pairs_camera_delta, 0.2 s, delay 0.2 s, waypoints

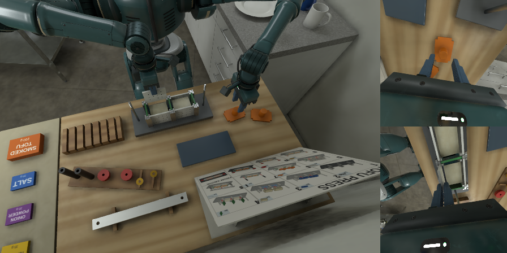R -129 -128 652, 1 45 89, 27 86 -43, 4. L 183 -86 704, 1 45 89, -28 -86 44, 42. Base. Camera 669, -1 -45 -89

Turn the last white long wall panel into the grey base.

R: position x=+0 y=+2 z=+3 rotation rx=-0.7 ry=-0.3 rz=-0.5 grip=-4 | L: position x=+1 y=+1 z=+2 rotation rx=+0.1 ry=-0.6 rz=-0.2 | base forward=+0 left=-1 turn_left=+0.0
